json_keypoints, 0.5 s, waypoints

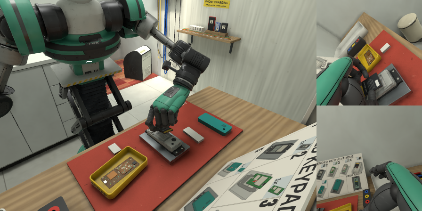R 406 -345 274, 51 66 -55, 86 -39 33, 96, tips 15 -12 123, 21 106 124, 4 106 125, -13 107 122, -28 104 102. L 546 15 63, 14 -14 -98, -4 99 -15, 18, tips 17 -24 107, 17 -68 108, 6 -45 62, -10 -42 56, -22 -41 51. Base. Camera 871 -253 425, -66 51 -55, 61 79 0
{"right": {"points": [344.5, -423.9, 340.6, 356.3, -322.5, 254.9, 455.8, -367.9, 293.3], "thumb": [15.0, -12.0, 123.1], "index": [21.1, 105.6, 124.2], "middle": [4.0, 106.3, 125.3], "ring": [-12.5, 106.7, 121.6], "little": [-28.1, 104.4, 102.2]}, "left": {"points": [529.0, 31.8, 180.5, 545.0, 34.0, 60.1, 546.5, -3.6, 65.6], "thumb": [17.4, -23.6, 107.0], "index": [17.3, -67.9, 107.9], "middle": [6.3, -45.3, 62.4], "ring": [-9.8, -42.1, 56.1], "little": [-21.9, -41.4, 50.9]}, "base": [0.0, 0.0, 0.000]}

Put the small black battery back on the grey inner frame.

{"right": {"points": [344.4, -423.7, 340.7, 356.1, -322.3, 255.0, 455.7, -367.7, 293.4]}, "left": {"points": [530.1, 28.8, 173.9, 546.9, 23.2, 54.7, 548.0, 0.9, 58.1], "thumb": [17.1, -28.0, 104.7], "index": [18.4, -60.8, 104.9], "middle": [6.3, -45.3, 62.3], "ring": [-9.9, -41.9, 56.2], "little": [-21.6, -41.4, 50.9]}}
